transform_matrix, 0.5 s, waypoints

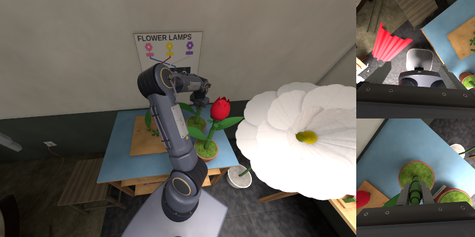R 234 -628 246, -1 -24 -97, -100 5 0, 23. L 432 109 537, 0 0 -100, 0 -100 0, 110. Base. Head -55 48. Camera 17 -65 803, 38 -55 -75, -82 -57 0
right matrix: -0.052 -0.999 -0.011 0.234 -0.969 0.053 -0.242 -0.628 0.242 -0.002 -0.970 0.246; gripper: 0.023
left matrix: 1.000 0.000 -0.003 0.432 0.000 -1.000 0.001 0.109 -0.003 -0.001 -1.000 0.537; gripper: 0.110
base: 0.000 0.000 0.000
head: -0.962 0.843

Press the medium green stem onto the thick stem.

right matrix: -0.053 -0.999 -0.006 0.234 -0.969 0.053 -0.241 -0.628 0.241 -0.007 -0.971 0.245; gripper: 0.035
left matrix: 1.000 0.000 -0.003 0.431 0.000 -1.000 0.001 0.109 -0.003 -0.001 -1.000 0.537
